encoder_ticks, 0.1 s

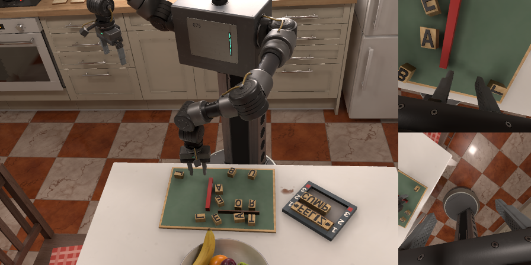R joints 156 42 -125 129 -72 44 -170, 371 -301 1191, 0 0 -100, -34 -94 0, 110. L joints 89 9 -114 95 -66 -3 20, 483 84 816, -1 1 -100, 41 -91 -1, 41. Torso joints 734. Camera 1389 721 1999, -62 -42 -66, -48 87 -10
3826,2525,627,3520,1229,2553,109,110,3060,2151,748,3133,1296,2013,2274,41,734

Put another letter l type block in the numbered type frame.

3826,2525,627,3520,1229,2553,109,110,3048,2060,752,3036,1299,2041,2208,41,734
